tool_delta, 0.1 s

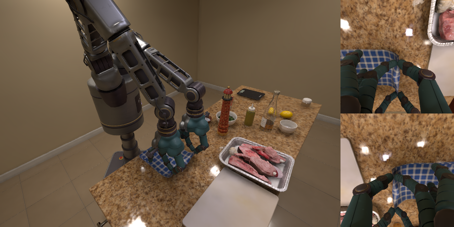R -39 677 558, 1 100 -1, -70 1 72, 0, tips 0 -28 230, 37 124 232, 0 1 231, -37 125 232. L 95 669 675, 1 100 0, 70 -1 -71, 0, tips 0 15 232, 37 -124 232, 0 -11 235, -37 -125 232. Camera 1679, -3 53 84, 100 6 0

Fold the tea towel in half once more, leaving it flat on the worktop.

R501474519506500500499t500513495i500500500m500482490r500500500 L500527519494499500500t500483493i500500500m500528486r500500500
